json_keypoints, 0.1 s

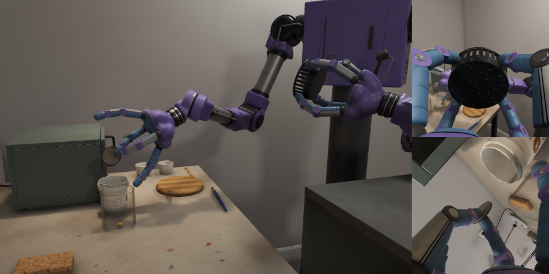R 764 -470 192, 81 -40 -42, 45 89 1, 0, tips 0 -9 177, 115 0 177, 0 8 178, -115 0 177. L 480 -13 385, -3 -97 26, -70 21 69, 95, tips 0 56 179, 61 0 179, 0 -58 179, -55 0 179. Camera 1424 273 440, -81 -54 -21, -56 83 -1
{"right": {"points": [666.6, -421.2, 242.9, 759.4, -478.6, 192.1, 768.4, -460.8, 192.3], "thumb": [0.0, -9.2, 177.5], "index": [115.5, 0.0, 177.3], "middle": [-0.3, 8.4, 178.0], "ring": [-115.0, 0.0, 176.7]}, "left": {"points": [484.3, 103.0, 354.4, 440.2, -0.8, 425.0, 520.5, -24.8, 345.9], "thumb": [0.0, 56.4, 178.8], "index": [60.8, -0.3, 178.7], "middle": [-0.1, -58.4, 178.8], "ring": [-54.6, -0.4, 178.7]}}

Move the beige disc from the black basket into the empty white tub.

{"right": {"points": [688.0, -438.9, 248.4, 760.6, -496.9, 171.9, 771.7, -480.3, 172.3], "thumb": [0.0, -2.2, 173.4], "index": [115.2, 0.0, 177.5], "middle": [-0.3, -5.0, 170.0], "ring": [-115.0, 0.0, 176.6]}, "left": {"points": [484.5, 103.0, 354.7, 445.4, -2.4, 420.3, 515.6, -23.3, 351.1], "thumb": [0.0, 45.3, 176.4], "index": [45.9, -0.6, 175.7], "middle": [1.2, -41.0, 174.4], "ring": [-39.9, 0.0, 175.1]}}
